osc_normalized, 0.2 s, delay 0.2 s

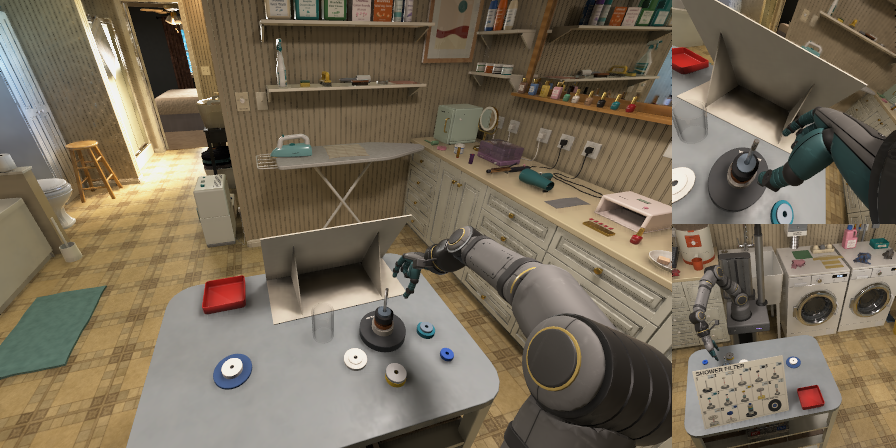R 534 -137 1037, 1 34 -94, 100 -3 0, 40, tips 12 3 104, 13 76 105, 5 36 62. Base. Camera 27 139 1538, 84 -19 -51, -22 -98 0

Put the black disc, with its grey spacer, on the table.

[0.002, 0.025, -0.021, 0.001, 0.003, 0.001, 0.01, 0.000, 0.000, 0.000, 0.000, 0.000, 0.000, 0.000, 0.000, 0.000, 0.000, 0.000, 0.000]
